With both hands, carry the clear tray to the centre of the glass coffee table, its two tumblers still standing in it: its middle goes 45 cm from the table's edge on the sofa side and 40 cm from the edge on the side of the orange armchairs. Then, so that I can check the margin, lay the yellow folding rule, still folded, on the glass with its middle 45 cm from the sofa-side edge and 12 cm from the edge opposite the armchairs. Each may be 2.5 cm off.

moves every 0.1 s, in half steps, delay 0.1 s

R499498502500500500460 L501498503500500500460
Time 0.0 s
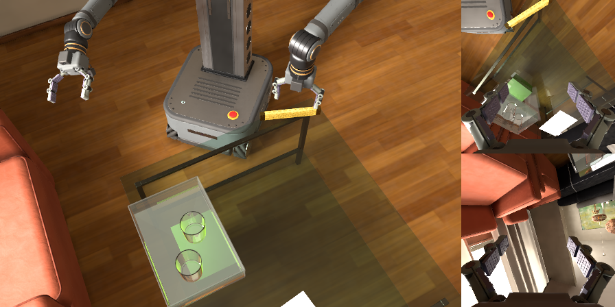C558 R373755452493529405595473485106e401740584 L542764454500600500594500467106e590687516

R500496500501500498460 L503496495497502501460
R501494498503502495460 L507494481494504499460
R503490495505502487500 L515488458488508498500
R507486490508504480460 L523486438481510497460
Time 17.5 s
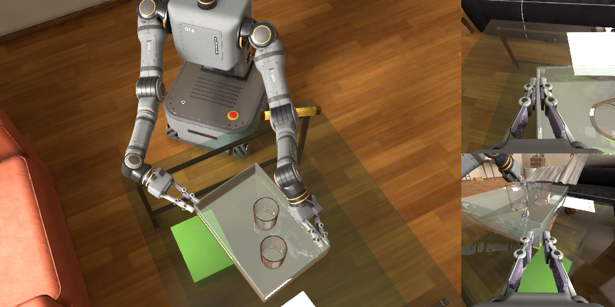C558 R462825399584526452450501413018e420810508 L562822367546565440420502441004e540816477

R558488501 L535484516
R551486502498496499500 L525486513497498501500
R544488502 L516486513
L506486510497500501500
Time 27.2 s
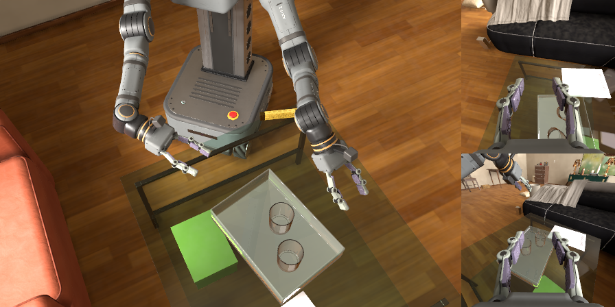C558 R471755399585525454453500412055e423736507 L569753370547565440421501439056e545748479

R500454504e497434496 L499454502e497448501
R500462504e497446496 L498462504e497458501
R499472506e497462496 L498472504e496470498
Re496480498 L499482502
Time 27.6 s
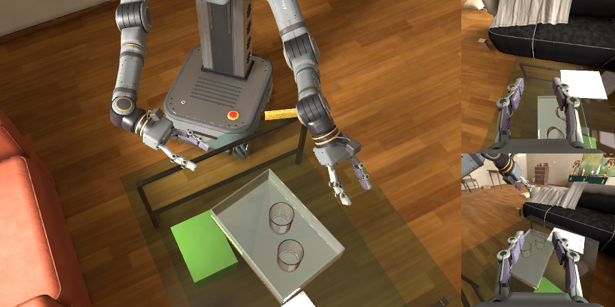C558 R471748399586524454453500412055e422727506 L569746370547565440421501439056e545739480

R497490505 L499490502
hold
hold
hold
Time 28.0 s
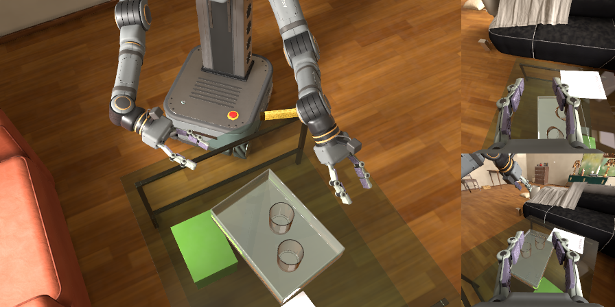C558 R471747399585525454453500412055e422724506 L569745369547565440421501439056e545738480

L499496506
L497502514500498500500
L494512529500494500500
L490526551500488500500
L487540574498484499500
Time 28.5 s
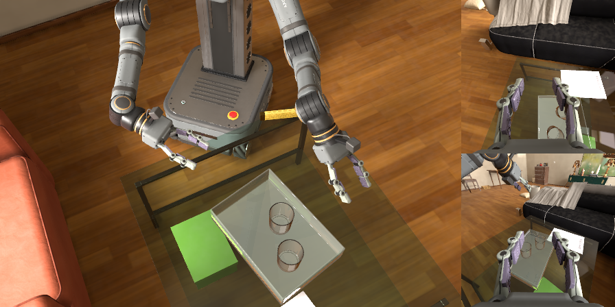C558 R471747399585525454453500412055e422724506 L568746371547565440421501438056e546739481

L483554595498480499500
L479564611500476500500
L477570619501474498500
L475572622501472498500
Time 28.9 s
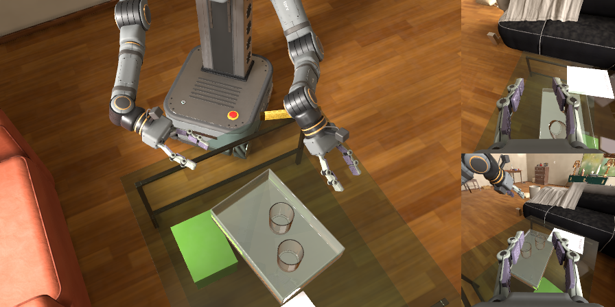C558 R471747399586525454453500412055e422724506 L566754385553564444428500431056e551748490

L476574625501472498500
L476574625500472500500
L476574625502472501500
L476574625502470501500
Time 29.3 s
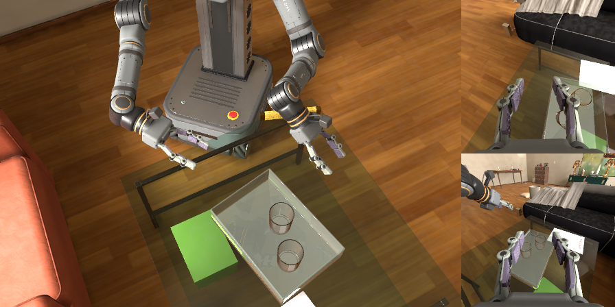C558 R471747399586524454453500412055e422724506 L562766405562563453439500421056e555757503

L476574625502470501500
L474574624501470498500
L474574624501470498500
L474574624501472498500
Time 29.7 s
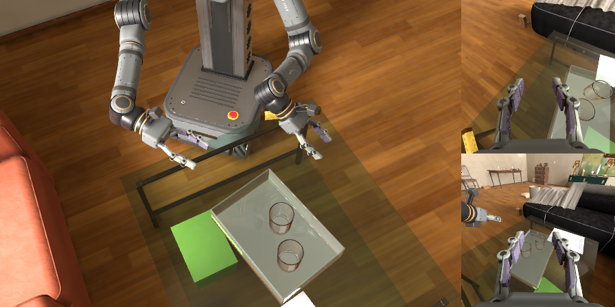C558 R471747399586525454453500412055e422724506 L558779425568563463452500412056e553765516

L475574627500472500500
L475574627500472500500
L475574627500470500500
L474574624501470498500
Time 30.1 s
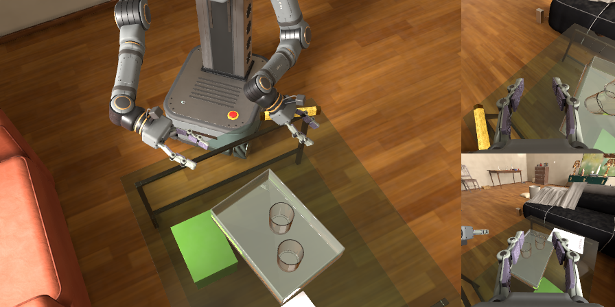C558 R471747399586525454453500412055e422724506 L554791445573563474466500406056e547771532

L474574624501470498500
L474574624501472498500
L474574624501472498500
L474574624500472500500
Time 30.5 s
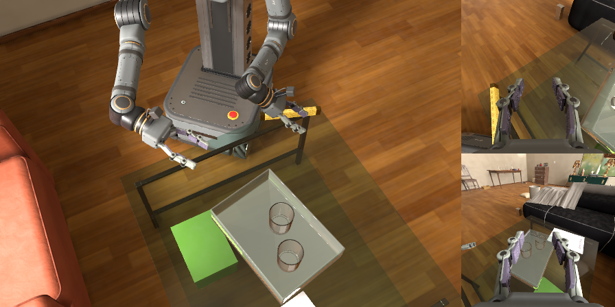C558 R471747399586525454453500412055e422724506 L550804465577562486482500402056e537775548

L474574624500472500500
L473572621500474500500
L476566612500476500500
L478558599500478500500
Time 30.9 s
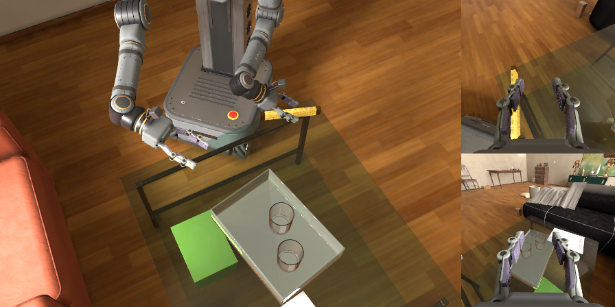C558 R471747399586525454453500412055e422724506 L546816485579562498497500400056e527773563

L483544577500482500500
L487532556500486500500
L492518532
L496508516
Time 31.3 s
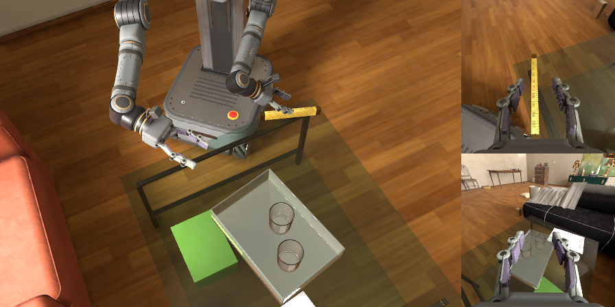C558 R471747399585525454453500412055e422724506 L543825500579562506508500400056e521770571

hold
hold
hold
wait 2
L499496502
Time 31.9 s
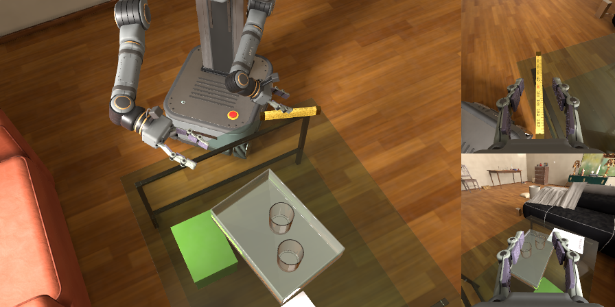C558 R471747399585525454453500412055e422724506 L542826501578562508510500400056e521770572

hold
hold
hold
L502508501
L506522501501500498490
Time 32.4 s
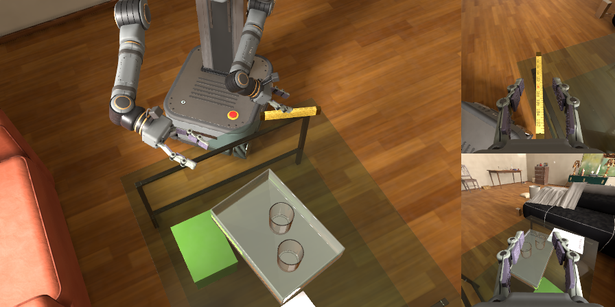C558 R471747399585525454453500412055e422724506 L542826501578562508510500400056e521770572

L511540501
L513554500501500498481
L516558499
L515554501499500502487
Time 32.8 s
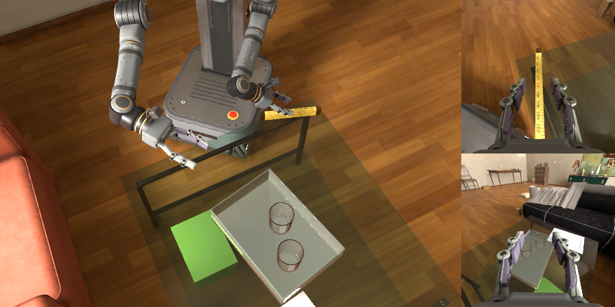C558 R471747399585525454453500412055e422724506 L544833501579561508510500401043e523771570

L512544502
L510532503
L506518501
hold
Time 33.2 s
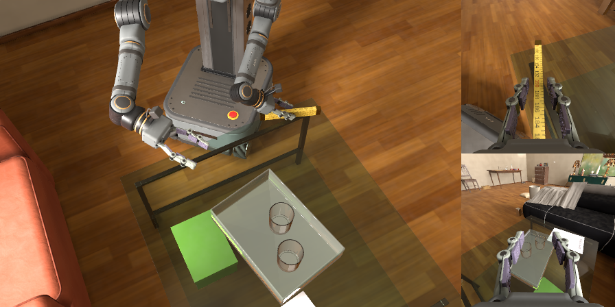C558 R471747399585525454453500412055e422724506 L546840501579561508510500400036e526772567

hold
L499498502500500500464
hold
hold
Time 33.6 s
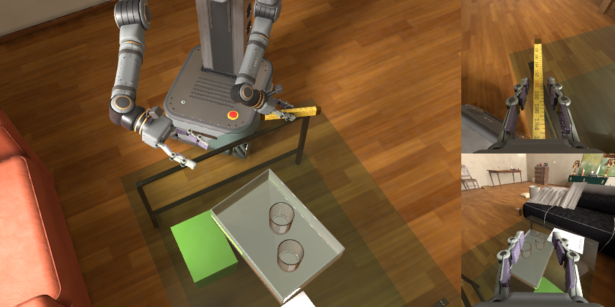C558 R471747399585525454453500412055e422724506 L546841502579561508510500400034e526772567

hold
hold
hold
hold
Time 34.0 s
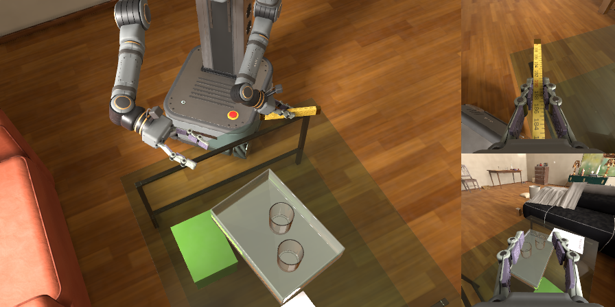C558 R471747399585525454453500412055e422724506 L546841502579561508510500400016e526772567

L500492500
L500484500
L500470500
L499462502
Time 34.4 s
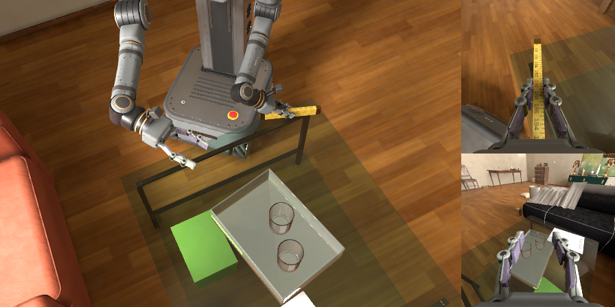C558 R471747399585525454453500412055e422724506 L546840501578562508510500400015e526772567

L499462502
L499468502
hold
hold
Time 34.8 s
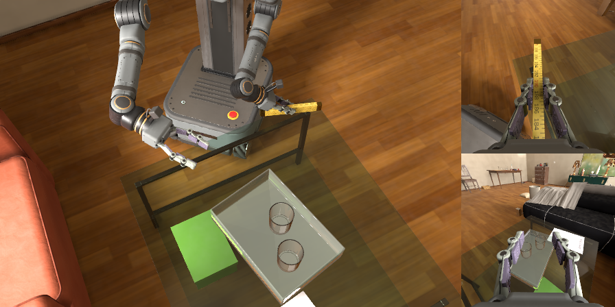C558 R471747399585524454453500412055e422724506 L546834501578562508510500400015e526771569

hold
hold
L505492489500506500500
L512486477500510500500
L525480452500520500500
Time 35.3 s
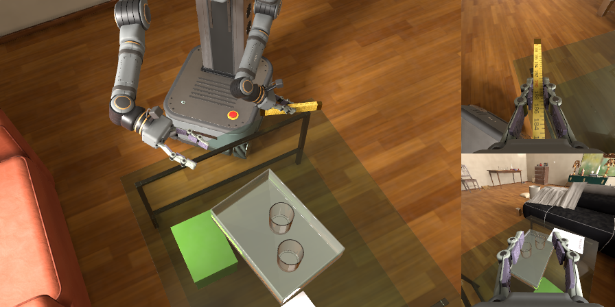C558 R471747399585525454453500412055e422724506 L546834501579561508509500400015e526771569

L534480430500528500500
L546482407498536499500
L554486391498542499500
L561490381500546500500
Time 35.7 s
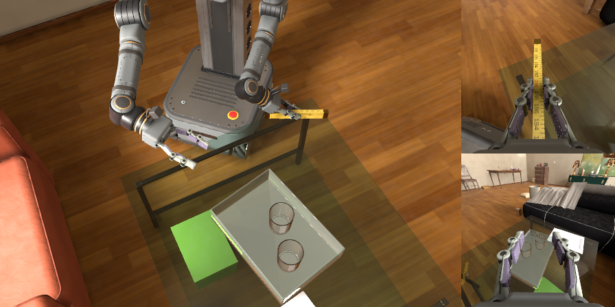C558 R471747399585525454453500412055e422724506 L552831491579562497496501400015e533771566

L561492376500548500500
L562494375500550500500
L562494375498550499500
L562496375498550499500
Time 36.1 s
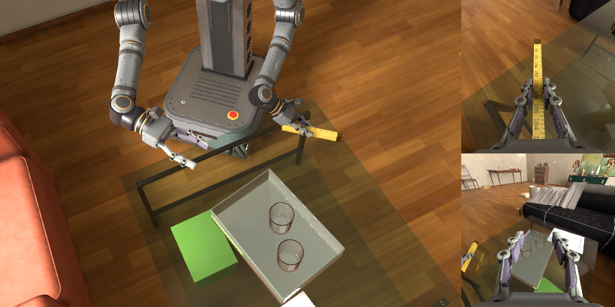C558 R471747399585525454453500412055e422724506 L562830471575562477470501405015e547770556

L562496375500548500500
L562496375500548500500
L562494375499548502500
L564494376499548502500
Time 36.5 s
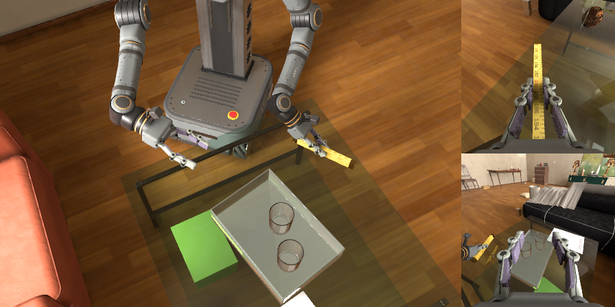C558 R471747399585525454453500412055e422724506 L572830449566561457445501417015e560766546

L563496377499548502500
L563500377500548500500
L561508381500548500500
L556520392498544499500
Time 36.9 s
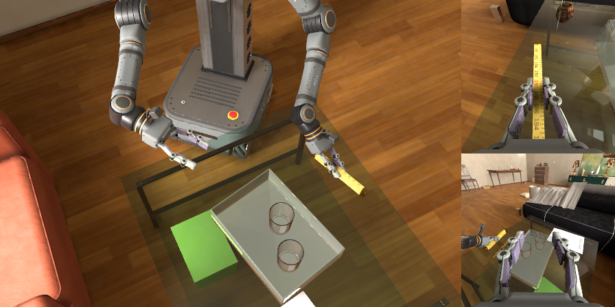C558 R471747399585525454453500412055e422724506 L583831428552562441424501434015e568760534

L547530409497538501500
L531538440497528501500
L516540468499518502500
L505536489500508500500
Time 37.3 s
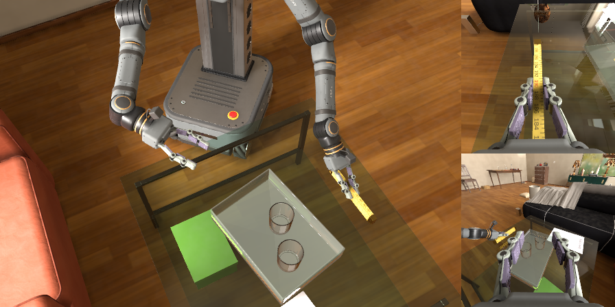C558 R471747399585525454453500412055e422724506 L591835412537562431412501453015e565760522

L500528500
L496516503
hold
hold
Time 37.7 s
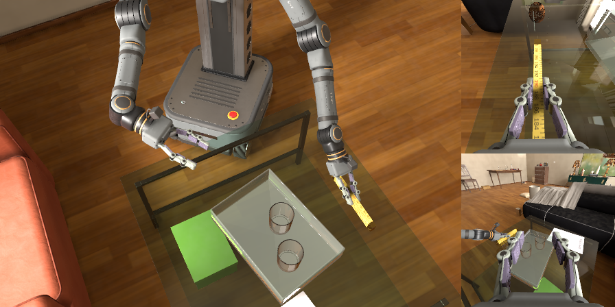C558 R471747399585525454453500412055e422724506 L592841410535562429410501457015e561761518

hold
L499500502500500500516
hold
hold
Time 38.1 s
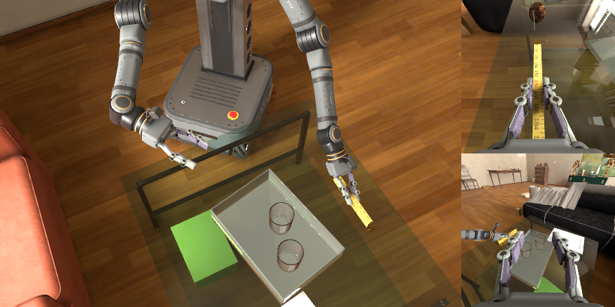C558 R471747399585525454453500412055e422724506 L592841410535561429410501456015e560761518

hold
hold
hold
L500494504500500500524
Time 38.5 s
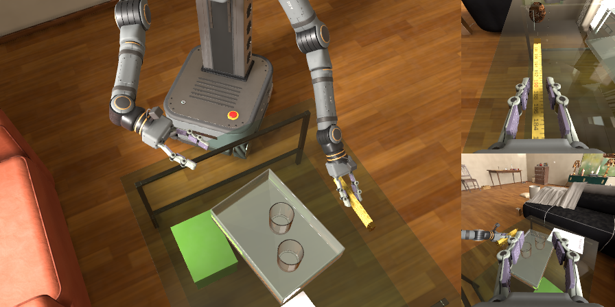C558 R471747399585525454453500412055e422724506 L592841410535562429410501456032e560761517

L499486506
L496474512
L491454518
L486434527
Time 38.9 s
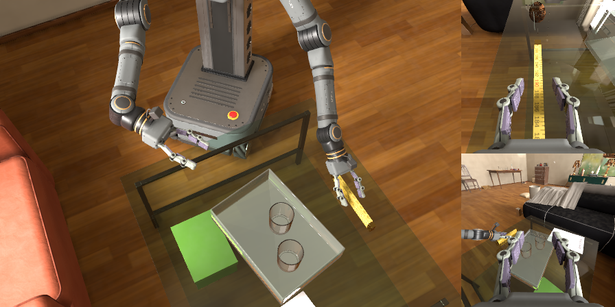C558 R471747399586525454453500412055e422724506 L592839411535562429410501456056e562761519

L483414534
L479400541
L479400541
L479410536
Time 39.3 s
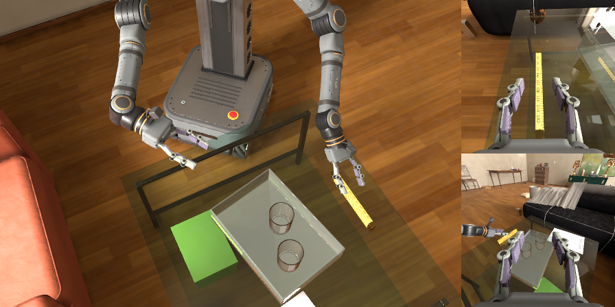C558 R471747399586524454453500412055e422724506 L590826417535561429410501456056e573755528

L484432528
L487450520
L494470512
hold
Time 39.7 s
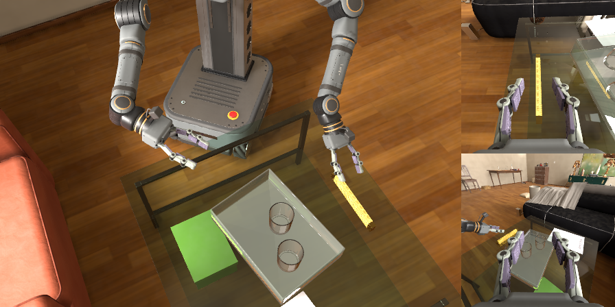C558 R471747399586524454453500412055e422724506 L587815421535562429410501456056e585741531

hold
hold
L499496502
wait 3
L498496504
hold
hold
